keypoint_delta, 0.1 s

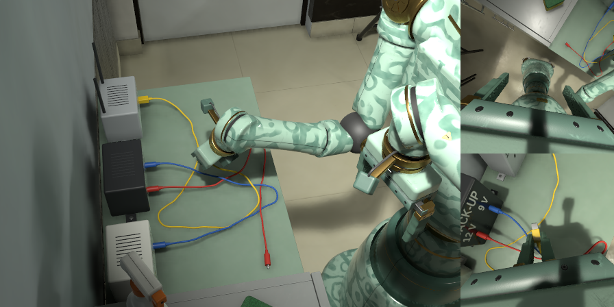R -58 1041 803, -34 87 35, 71 -1 71, 14. L 240 742 480, 0 100 0, -46 0 89, 110. Base. Camera 1893, 0 79 62, 100 0 0

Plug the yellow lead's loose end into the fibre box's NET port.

R500492463499501493474501478 L500500500 B500500500
